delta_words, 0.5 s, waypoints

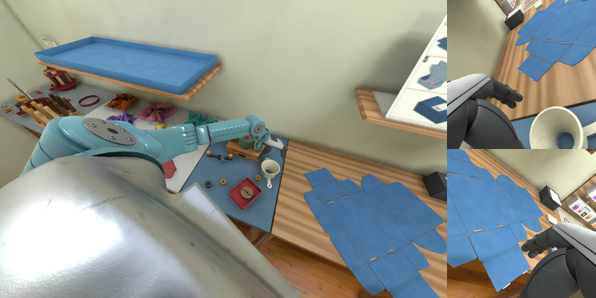R 531 544 -125, 0 100 0, 73 0 68, 96, tips 15 -12 123, 21 106 124, 4 106 125. L 231 577 434, 3 100 -3, -99 3 -10, 96, tips 15 12 123, 24 -106 124, 7 -106 126. Base. Head 47 50. Camera 699, 0 77 64, 100 0 0

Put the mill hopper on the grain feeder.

R right 0 L right 11 down 47 near 14 tipaway 2 cw 13 tipleft 2t500500501i500500500m500500500 B500500500 E499500
